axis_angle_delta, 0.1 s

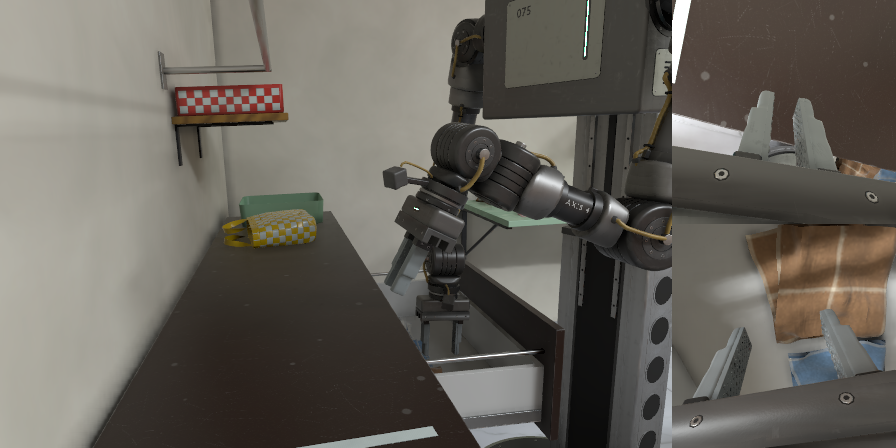R 271 -140 657, 9 5 -99, 95 -31 7, 60. L 547 114 940, 45 -15 -88, -24 -97 4, 18. Base. Camera 896 662 1162, -42 -89 -20, -90 43 -4

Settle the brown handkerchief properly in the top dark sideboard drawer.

right position: 0.0 0.3 -2.8; rotation: -0.15 0.98 -0.08 1.2
left position: 0.0 0.0 0.0
base: 0.0 0.0 0.0
